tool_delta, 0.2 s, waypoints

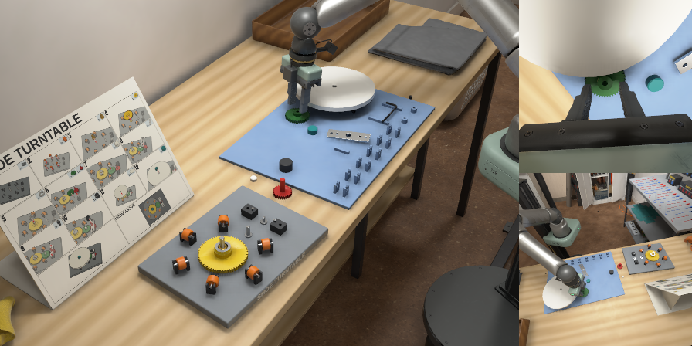R 90 952 1536, -7 100 -5, 58 0 -81, 39. Base. Camera 1003, -1 61 79, 100 1 0

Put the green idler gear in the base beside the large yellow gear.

R501500509 B500500500
